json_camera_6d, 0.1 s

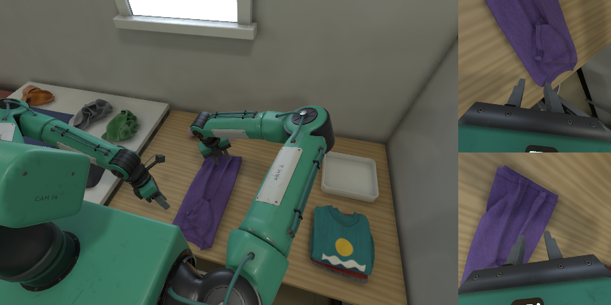R -28 27 972, 28 57 77, 91 -41 -3, 37. L -232 178 861, 42 69 59, 46 39 -79, 37. Base. Camera 871, -5 -64 -77
{"right": {"position": [-0.028, 0.027, 0.972], "rotation": [-0.306, -0.713, 0.631, 0.910, -0.413, -0.026], "gripper": 0.037}, "left": {"position": [-0.232, 0.178, 0.861], "rotation": [0.780, -0.605, 0.156, 0.465, 0.395, -0.793], "gripper": 0.037}, "base": [0.000, 0.000, 0.000]}

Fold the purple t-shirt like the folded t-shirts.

{"right": {"position": [-0.028, 0.046, 0.955], "rotation": [-0.428, -0.678, 0.598, 0.875, -0.476, 0.087], "gripper": 0.037}, "left": {"position": [-0.232, 0.180, 0.858], "rotation": [0.840, -0.537, 0.071, 0.375, 0.483, -0.791], "gripper": 0.037}, "base": [0.000, 0.000, 0.000]}
